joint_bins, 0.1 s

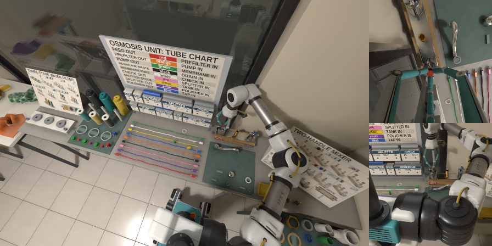R joints 97 21 -84 66 -91 98 83, 638 -41 130, 0 0 -100, -78 62 0, 13, tips 0 -13 199, 11 6 200, -12 6 200. Torso joints 310. Base. Camera 100 19 974, 47 19 -86, 36 -93 0

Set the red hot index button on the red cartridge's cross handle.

128 128 128 128 128 128 128 0 128 128 128 128 128 128 128 128 128 128 128 128 128
